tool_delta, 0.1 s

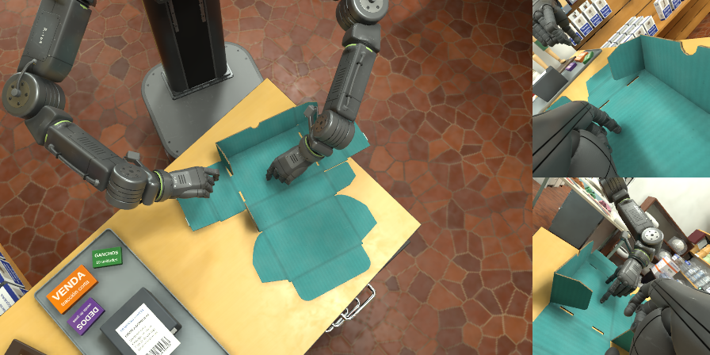R -130 1080 385, 24 97 8, 92 -25 29, 25, tips 14 13 91, 13 65 91, 5 37 62, -9 34 55, -18 33 50. L 55 1171 458, -5 100 5, 88 2 47, 54, tips 12 8 103, 13 -81 106, 5 -37 63, -8 -34 56, -18 -33 50. Base. Camera 1184, 1 94 35, 100 -1 0

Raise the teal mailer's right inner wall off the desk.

R495481498505500500499t500501500i500500500m500500500r500500500l500500500 L500501512498501500497t505499500i500504501m500501501r500500501l499500500 B500500500
